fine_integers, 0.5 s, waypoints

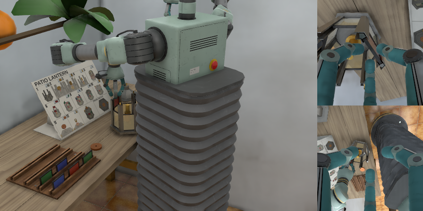R 342 -239 508, 0 0 -100, -95 32 0, 44, tips 0 -30 147, 26 15 147, -26 15 146. L 433 52 175, 2 0 -100, 89 46 2, 24, tips 0 20 146, 17 -10 147, -17 -10 146. Base. Camera -863 939 854, 67 -61 -43, -67 -74 1
34185,-23949,50820,18367,-25478,-25,4370,0,-2988,14659,2570,1495,14666,-2582,1516,14639,43305,5215,17547,16322,26701,162,2412,0,2042,14648,1715,-1004,14676,-1720,-1000,14644,0,0,0

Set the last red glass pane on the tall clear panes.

34140,-23761,50866,18363,-25474,-5,4392,0,-2994,14607,2574,1508,14660,-2628,1537,14633,35604,23995,18439,16832,26488,-16,2452,0,2071,14649,1727,-994,14700,-1729,-1006,14667,0,-1,1
